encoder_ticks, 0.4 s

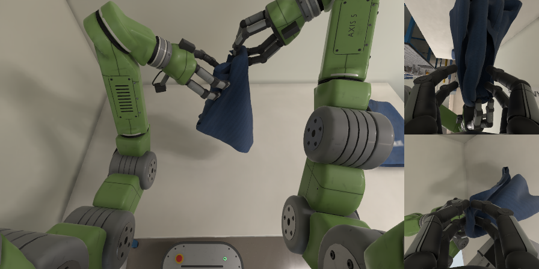R joints 10 30 93 2 162 165 -142, 556 -95 450, 3 75 -67, -2 -67 -75, 0, tips 19 -10 145, 18 6 143, -18 9 144, -18 -11 146. L joints -6 24 35 101 165 161 -3, 506 -37 404, 22 -77 -60, 96 28 0, 51, tips 18 34 146, 18 -34 146, -18 -34 146, -18 33 146. Torso joints 705. Base. Head 0 56. Camera 106 -1 740, 56 0 -83, 0 -100 0
2164,2395,3109,2073,3887,3928,434,0,19,-10,145,18,6,143,-18,9,144,-18,-11,146,1976,2322,2446,3198,3921,3881,2019,51,18,34,146,18,-34,146,-18,-34,146,-18,33,146,705,0,0,2048,2049,2681

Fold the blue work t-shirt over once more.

2164,2397,3108,2071,3886,3929,432,0,18,11,133,18,-21,127,-18,-21,126,-18,21,125,1978,2319,2446,3199,3921,3883,2015,52,18,34,146,18,-34,146,-18,-34,146,-18,34,146,705,0,0,2048,2047,2681
